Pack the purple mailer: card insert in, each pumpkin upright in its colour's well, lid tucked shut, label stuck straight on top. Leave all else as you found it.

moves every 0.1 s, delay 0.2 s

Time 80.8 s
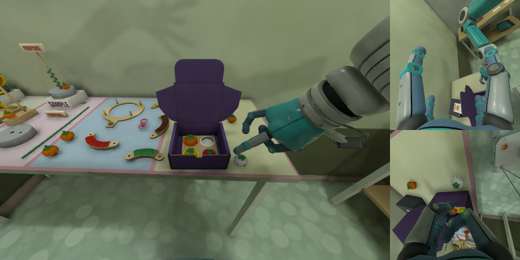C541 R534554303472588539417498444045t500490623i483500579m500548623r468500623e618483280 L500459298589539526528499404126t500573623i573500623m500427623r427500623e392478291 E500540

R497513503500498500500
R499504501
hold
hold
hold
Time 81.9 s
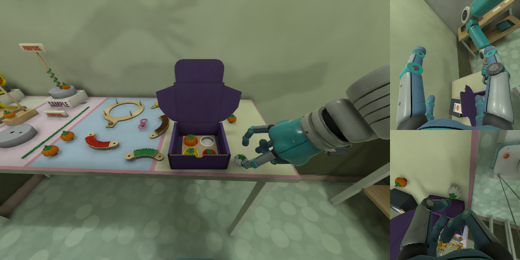C541 R535561304468587538424500435045t500478622i483500579m500536623r468500623e618486280 L500459298589539526528499404126t500573623i573500623m500427623r427500623e392478291 E500540

hold
hold
hold
R499512506e495505503
R498525513
R496528513
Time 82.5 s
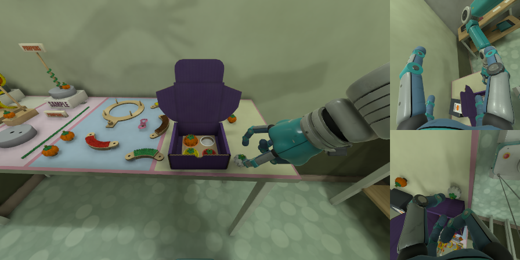C541 R535561304468587538424500435053t500467623i483500579m500534623r468500623e618486280 L500459298589539526528499404126t500573623i573500623m500427623r427500623e392478291 E500540

R495523509
R496512504
hold
R500499499
hold
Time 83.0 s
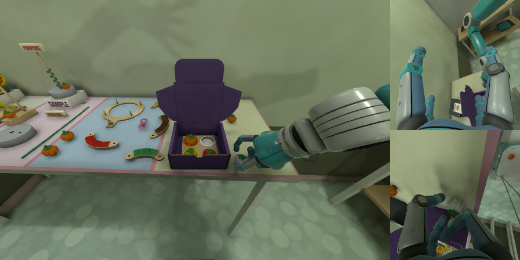C541 R533573309468587538424500435053t500467623i483500579m500534623r468500623e614493281 L500459298589539526528499404126t500573623i573500623m500427623r427500623e392478291 E500540

Rt500509500m500491500
Rt500511500
Rm500490500
Rm500493500
hold
Rt500502500m500496499
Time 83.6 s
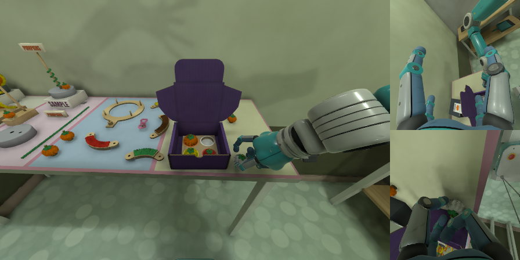C541 R533573309468587538424500435034t500477623i483500579m500525623r468500623e614493281 L500459298589539526528499404126t500573623i573500623m500427623r427500623e392478291 E500540

Rt500503499m500494498
Rt500504499m500493498
Rt500505498m500492497
Rt500506498m500492497
Rt500506497m500492497
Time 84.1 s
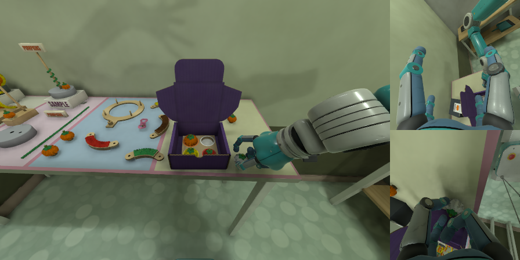C541 R533573309468587538424500435031t500478624i483500579m500522623r468500623e614493281 L500459298589539526528499404126t500573623i573500623m500427623r427500623e392478291 E500540

hold
hold
R501488498
R502476497500501500500
R502463497500504500500
R500458498500509500500
